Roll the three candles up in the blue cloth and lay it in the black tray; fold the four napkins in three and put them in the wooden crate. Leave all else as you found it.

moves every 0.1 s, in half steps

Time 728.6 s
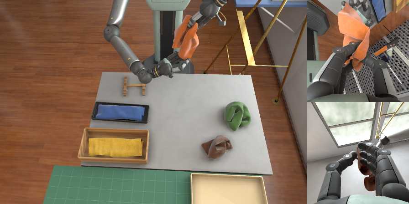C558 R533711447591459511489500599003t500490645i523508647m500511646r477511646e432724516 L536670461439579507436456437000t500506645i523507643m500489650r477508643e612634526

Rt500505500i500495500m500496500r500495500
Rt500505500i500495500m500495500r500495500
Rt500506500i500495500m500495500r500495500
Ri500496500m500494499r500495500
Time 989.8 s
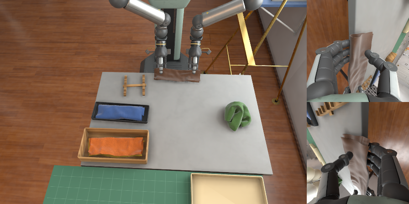C558 R503769479499575433505567574023t500479645i523519647m500520646r477520646e451665513 L551769478492572432495431428033t500526645i523475646m500475646r477475647e620676514

L498500498t500499500i500502500m500502500r500502500
Lt500498500i500501500m500501500r500501500
Lt500494499i500504500m500504500r500504500
Lt500499501i500501500m500501500r500502500
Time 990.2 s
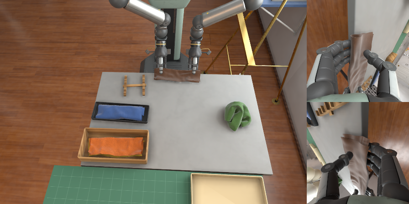C558 R503769479499575433505567574023t500479645i523519647m500520646r477520646e451665513 L551769478492573432495432427026t500521644i523478646m500478646r477478646e620676514

Lt500498500i500501500m500502500
Rt500502500i500499500 Lt500502501m500500501
R500498504t500505500i500496500m500496500r500496500 L498498504t500498500i500503500m500503500r500504500
R500500506t500506500i500495500m500495500r500495500 L499498508t500496500i500504500m500505500
R498500506t500506500i500495500 L499500510m500505500r500504500
R498500506t500506500i500495500m500495500r500495500 L499500508t500496500i500504500m500505500r500504500
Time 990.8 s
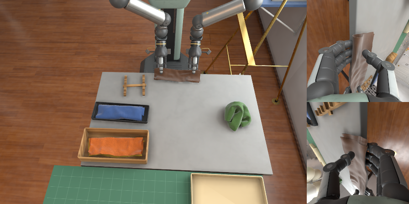C558 R503769480499575433505567574014t500484645i523515647m500516646r477516646e451666513 L551769479492573432495432427019t500519644i523482646m500482647r477482646e620676514

R498500506t500506500i500495500m500495500r500495500 L499500508t500496500i500504500m500505500r500504500
R500500506t500506500i500495500m500495500r500495500 L499500508i500504500m500505500r500504500
R498500506t500506500i500495500m500495500r500495500 L501500508t500496500i500504500m500505500r500504500
R498500506t500506500i500495500m500495500r500495500 L501498508i500504500m500505500r500504500
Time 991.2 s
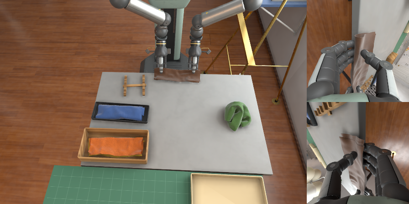C558 R503769480499575433504567574002t500491645i523509647m500510647r477510647e452666513 L551770480492573432495432427010t500515644i523486646m500488647r477487646e619677513

Rt500506500i500495500m500495500r500495500 L498498506t500496500i500504500m500505500r500504500
Rt500507499i500495500m500494500r500495500 Li500504500m500505500r500504500e492492497
Ri500499500m500493499r500495500 Lt500496500i500504500m500505500r500505500
Rt500503498m500497498r500494499 Li500504500m500505499r500505500
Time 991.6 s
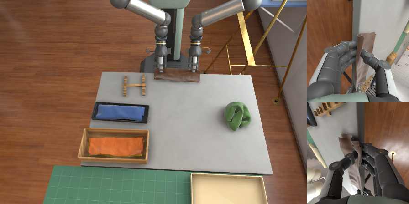C558 R503769481498575433505566575000t500493647i523506648m500510649r477505647e452666513 L551770481492573432495431427002t500512644i523490646m500492647r477491646e618675513

Rt500506497i500497498m500494497r500499499 Lt500496500i500504500m500506499r500505500
Rt500510496i500494498m500492497r500498499 Lt500496500i500504500m500507499r500505500
Rt500510496r500499499 Lt500495500i500504500r500505500
Lt500500499i500504500m500503498r500504500
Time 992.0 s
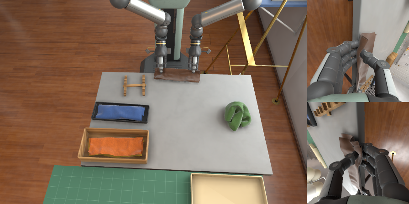C558 R503769481498575434505566575000t500494646i523506647m500511648r477503646e452666513 L551770481492573432495432427001t500511646i523495646m500493649r477497647e618675513

Lt500500499i500505500m500503498r500503500
Lt500496498i500500499m500506497r500501499
Lt500489496i500502498m500509497r500504498
Lt500483493i500504497m500512495r500506496
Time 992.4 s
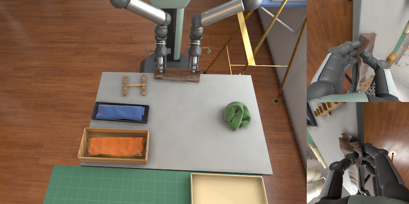C558 R503770481498575434505566575000t500494646i523506647m500511649r477503646e452666513 L551770481492573432495432427000t500510645i523498645m500492648r477500646e618675513

Lt500482492i500506498m500514495r500507497
Lr500506497
Li500502499
Li500501499m500516493
Lm500517493
hold
R500496502
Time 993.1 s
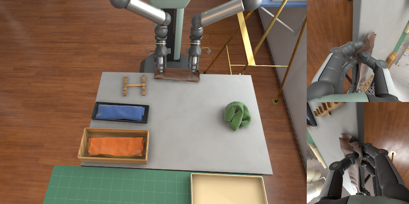C558 R503769481498575434505566575000t500494646i523506647m500511649r477503646e452666513 L551770481492573432495432427000t500507644i523503643m500490650r477502645e618675513

R500492504 L500494504502500500500
R498484504 L498488504504500500500
R499478508500498498500t500509496r500498499 L498480504504500498500
R499474508502498498500t500510495m500490496r500497499 L496476502506500498500
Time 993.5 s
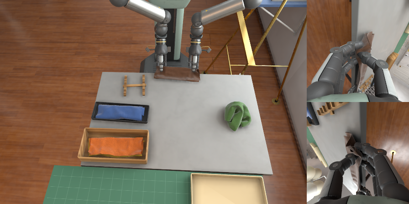C558 R503766482500575434505566575000t500494646i523501646m500512649r477503646e451664514 L551767481492575434494434425000t500507644i523503643m500490650r477502645e618673513

R498470502506500498500t500511495i500498499m500489496 L496472498506500500500
R500468496506500500500 L496468496506500502500
R502468494506500500500t500512494i500498499m500488496r500496498 L496466494508500501500
R502468494506500498500t500513493i500498499 L497466492508500501500
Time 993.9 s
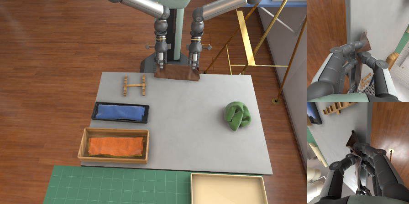C558 R503760481500577437505563577000t500495646i523500645m500512649r477503646e447659516 L551762480492578438495437422000t500507644i523503643m500490650r477504644e620669515

R500468494506498498500t500514493m500487495r500496498 L497468492506500502500
R499468492506498498500t500514493i500498499r500496498 L495468492506500500500
R499466490506500500500t500515492m500486494e481480511 L495466492506500500500
R499468490506500500500t500515492i500498499m500485494r500496498e485476513 L497466490504500500500
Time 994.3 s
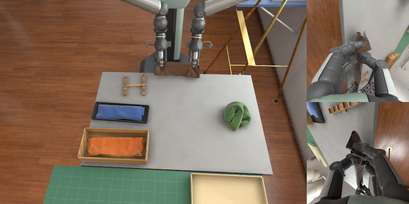C558 R504753478501581441505559581000t500496645i523498644m500513649r477501645e442655518 L550754478491581442495441419000t500506644i523503643m500490650r477504644e622664518

R499468488504500500500t500516492m500484494r500496498e485482511 L499468488504500500500
R499470488504500500500t500516491i500498499r500495498e485488509 L497468488504500500500
R497470486504500500500 L497470486504500500500
R497470488t500516491 L497472488504500500500
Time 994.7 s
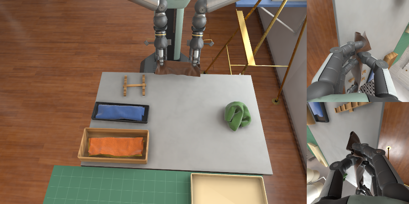C558 R503747475502582443505556582000t500497645i523496643m500513649r477500645e439651521 L550748474492583444494444417000t500506644i523503643m500490650r477504644e623661520

R497472490502500500500 L497472490
R497476490504500500500 L499476492502500500500
R499482492m500483493 L499482492502500500500
R500488496 L500488494
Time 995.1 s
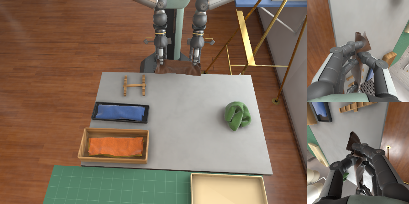C558 R503742473502583445505555583000t500497645i523496643m500513649r477500645e437650522 L550744472492584446494445416000t500506644i523503643m500490650r477504644e623659521

hold
L500496502
hold
hold
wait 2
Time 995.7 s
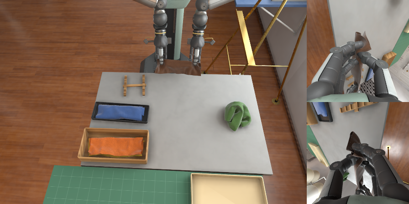C558 R503742473502583445505555583000t500497645i523496643m500514649r477500645e437649522 L550743472492584446494445417000t500506644i523503643m500490650r477504644e624658521

R492494499 L492494499
R484490495 L482490495502500500500
R473484490502500498500 L473484490
R465480486504500498500 L467478486502500500500e467482488
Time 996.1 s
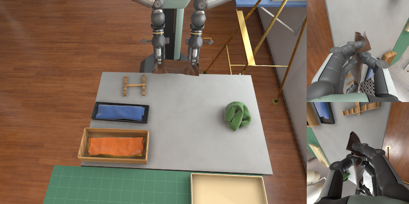C558 R500740471502584446505554584000t500497645i523496643m500514649r477500645e434649524 L546741470492584447494446416000t500506644i523503643m500490650r477504644e621657520

R461476483 L459476483502500500500
R457474483502500500500 L457474481502500500500
R457474481504500500500 L457472481504500500500
R457474481 L457472481
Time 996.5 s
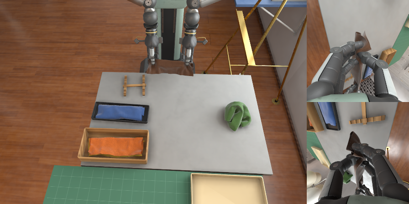C558 R490735467503585448506552585000t500497645i523496643m500514649r477500645e425648528 L536736466492586449494449414000t500506644i523503643m500490650r477504644e612653517

R459474481502502500500e473494518 L457472481502500500500
R459474481504502500500e475494518 L459472481502500502500
R459472481e475496518 L459472481502500502500
R457474481502500500500 L459474481502500500500
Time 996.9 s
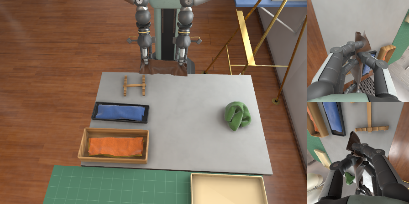C558 R481729462502587450506550586000t500497645i523496643m500514649r477500645e418647532 L527730461491587451494450413000t500506644i523503643m500490650r477504644e603650515

R457474481502500500500 L457474481502500500500
R459474481504500502500 L457474481504500500500
R461474483 L463474483
R467478484502500500500 L467476484e460488499
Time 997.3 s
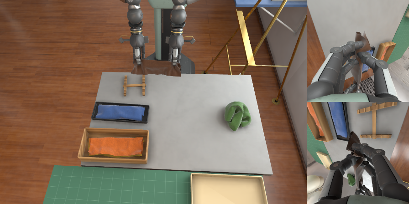C558 R472724458502588452506548588000t500497645i523496643m500514649r477500645e414647536 L518725457492588453494453412000t500506644i523503643m500490650r477504644e593648513

R475484490 L475482490500500500500e466486502
R481486493 L481486493e474486504
R492492497 L492492497502500502500e486494501
R498496500 L500496500
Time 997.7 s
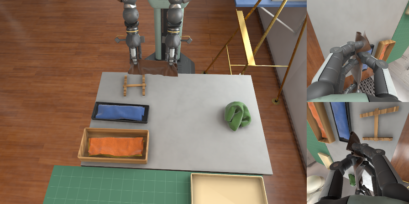C558 R468722456502588452506547588000t500497645i523496643m500514649r477500645e412647537 L514723455492588454494454412000t500506644i523503643m500490650r477504644e588645514

hold
hold
hold
R502498502502500500500
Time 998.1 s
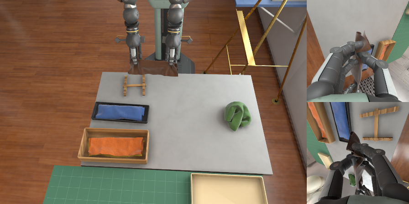C558 R468722456502588452506547588000t500497645i523496643m500514649r477500645e412647537 L514723455491588454494454412000t500506644i523503643m500490650r477504644e588645514

R502498502
L504498502
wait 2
L502498502
hold
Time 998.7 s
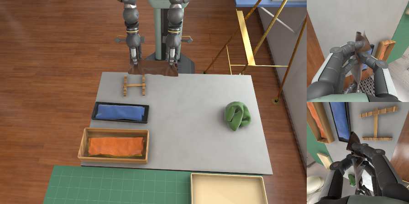C558 R469722456502588453506547588000t500497645i523496643m500514649r477500645e412647537 L515723455491588454494454412000t500506644i523503643m500490650r477504644e588645514

B502499500
B507496500
B514492500
B521488500
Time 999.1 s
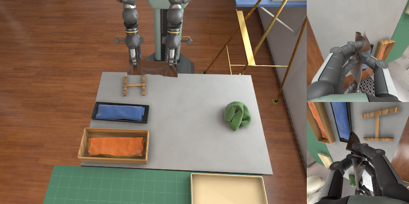C558 R467722454502588453506547588000t500497645i523496643m500514649r477500645e410647534 L513723453491588454494453412000t500506644i523503643m500490650r477504644e586645511

B529484500
B535481499
B541478499
B545476500
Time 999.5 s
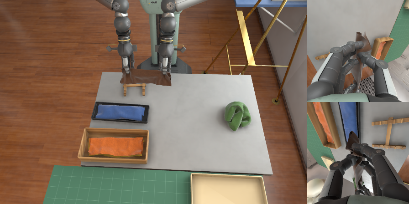C558 R458723439502588453506546588000t500497645i523496643m500514649r477500645e401647520 L504724438491589454494454412000t500506644i523503643m500490650r477504644e577645497

B550473500
B552471499
B553470499
B555470500
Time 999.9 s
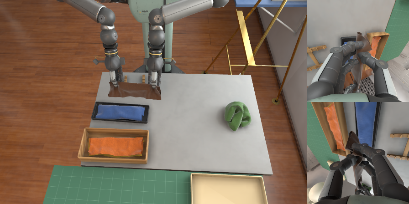C558 R444722418502588453506547588000t500497645i523496643m500514649r477500645e387647499 L490723417491589454494454412000t500506644i523503643m500490650r477504644e563645475

B555470500
B554470499
B552471499
B548474500
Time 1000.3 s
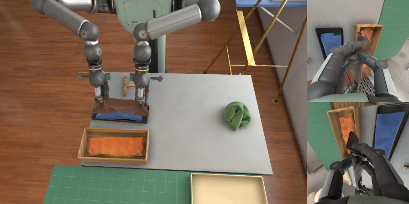C558 R429723395502588453507546588000t500497645i523496643m500514649r477500645e372647477 L475724394491589454494454412000t500506644i523503643m500490650r477504644e549645453

B544476500
B539479500
B534482500
B527485499
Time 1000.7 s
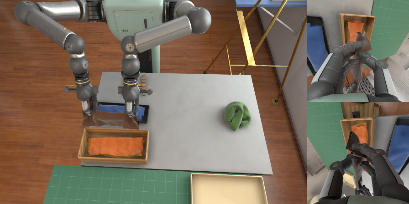C558 R418722378502588453506547588000t500497645i523496643m500514649r477500645e362647460 L464723377491589454494454412000t500506644i523503643m500490650r477504644e538645436

B520489499
B513493500
L504496506498500500500
hold
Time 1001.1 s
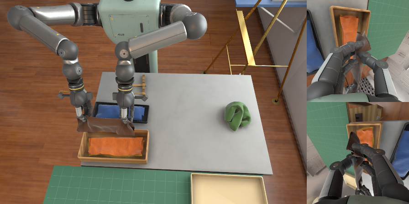C558 R414722372502588453507546588000t500497645i523496643m500514649r477500645e358647454 L460723371491588454494454412000t500506644i523503643m500490650r477504644e534645430

hold
hold
hold
hold
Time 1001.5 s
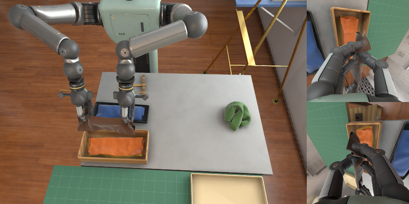C558 R414722373502588453507547588000t500497645i523496643m500514649r477500645e358647454 L460723372491588454494453412000t500506644i523503643m500490650r477504644e534645430

hold
hold
hold
hold
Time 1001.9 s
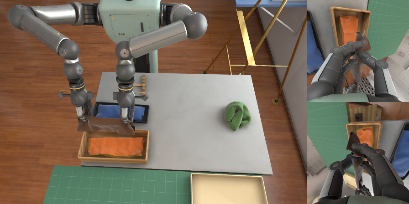C558 R414722373502588453507547588000t500497645i523496643m500514649r477500645e358647454 L460723372491588454494453412000t500506644i523503643m500490650r477504644e534645430

R502500500 L502500500
R502502496 L504502496
R503506490 L505506492
R507510483 L507510487
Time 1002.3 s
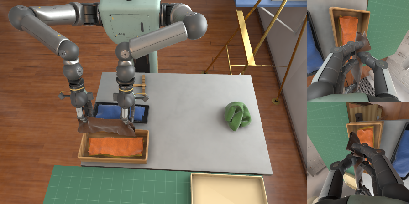C558 R414723371502588453507547588000t500497645i523496643m500514649r477500645e359647453 L461724370491588454494453412000t500506644i523503643m500490650r477504644e534646430

R508514477 L509514481
R510516473 L510518477
R510518471 L510520475
R512518471498498500500 L510518475
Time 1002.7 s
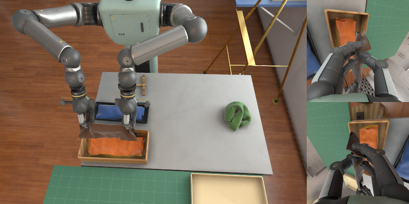C558 R416727365502588453507546588000t500497645i523496643m500514649r477500645e362649449 L462728365491588454494453412000t500506644i523503643m500490650r477504644e534649428

R510518471 L510520475
R508520473 L508522477
R508524477 L507524481
R507528483500500500500 L505528486500498500500
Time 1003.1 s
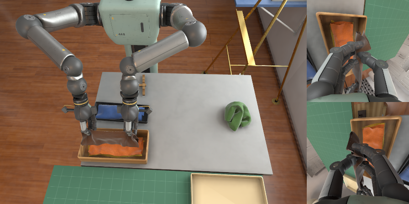C558 R418732359502588453506547588000t500497645i523496643m500514649r477500645e366653445 L464733360491588454494453412000t500506644i523503643m500490650r477504644e534652426

R503532488502500500500 L505532490502498500500
R499534492502500500500 L504536494502500500500
R500536496502500500500 L502536496
R500534498502500500500 L500534498502500500500
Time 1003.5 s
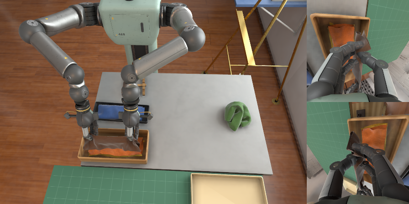C558 R418740357502589454506545589000t500497645i523496643m500514649r477499645e368657442 L464741358492589455494455411000t500506644i523503643m500490650r477504644e533657424

R500530498 L500530498
R502522498e511508491 L500522498502500500500
R502516500502500500500e513504491 L502516500
Re508506493
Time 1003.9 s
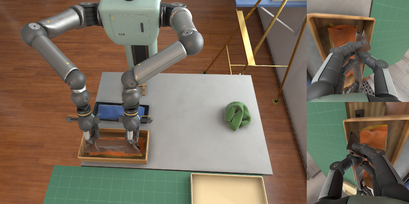C558 R418746356502590456506544590000t500497645i523496643m500514649r477499645e369659441 L464747357492590457494456410000t500506644i523503643m500490650r477504644e532660423

R500500502 L502500502
hold
hold
hold
R500502502 L502500502
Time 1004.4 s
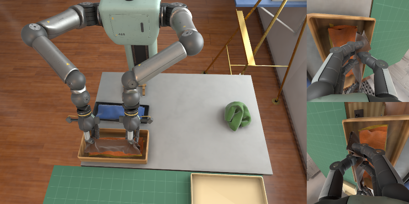C558 R418746356503590456506544590000t500497645i523496643m500514649r477499645e369659441 L464747357492590457494456410000t500506644i523503643m500490650r477504644e532660423

R500504502 L500504502502500500500
R500508502502500500500 L500510502
R500512502504500500500 L500514502504500500500
R500516504504500500500 L502514504504500500500
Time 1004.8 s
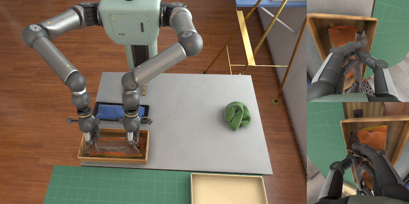C558 R418748356503591458506542590000t500497645i523496643m500514649r477499645e369660440 L464749357492591458494458410000t500506644i523503643m500490650r477504644e531662422

R500516506504502500500 L502516506506500500500
R501514508508502499500 L501516508508500499500
R501514510510500499500 L501514510510500499500
R501514512512500499500 L501512512512500499500
